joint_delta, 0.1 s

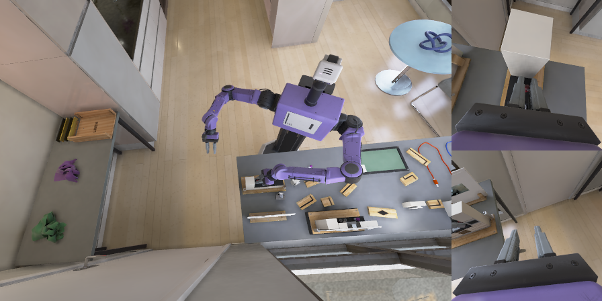R joints 151 110 48 116 63 85 -32, 489 -443 258, 63 23 -75, 34 -94 -1, 33. L joints 99 16 68 97 66 40 20, 512 -114 116, 31 -53 -79, -87 -49 -1, 13. Torso joints 797. Base. Camera 814 -71 1347, -31 -24 -92, -43 90 -9

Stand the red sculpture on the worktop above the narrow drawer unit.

R500499499499501499500500 L491497496495491494506487 B500500500
